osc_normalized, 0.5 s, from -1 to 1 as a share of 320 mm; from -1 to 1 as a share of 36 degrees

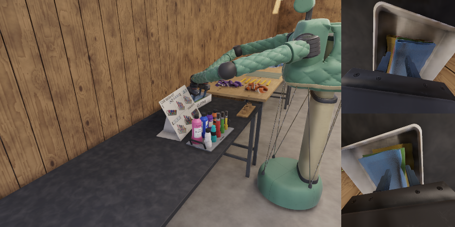R 836 -76 75, 21 -9 -97, -91 35 -22, 40. L 901 96 75, 22 -9 -97, 91 -35 23, 40. Base. Camera 420 1947 774, 32 -86 -39, -94 -32 -5

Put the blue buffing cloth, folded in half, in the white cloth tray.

[-0.018, 0.003, 0.016, 0.013, 0.000, 0.001, 0.27, -0.012, 0.006, 0.013, 0.002, 0.015, 0.000, 0.28, 0.000, 0.000, 0.000]
